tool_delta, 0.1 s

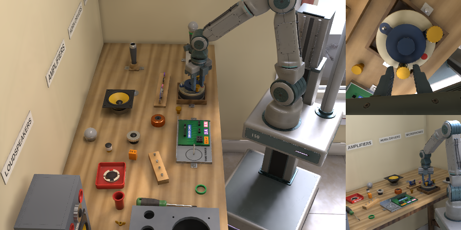R 106 1067 1464, -1 100 1, 78 1 62, 34. Base. Camera 1153, 0 64 76, 100 0 0

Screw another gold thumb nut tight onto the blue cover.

R500500500500500500466 B500500500
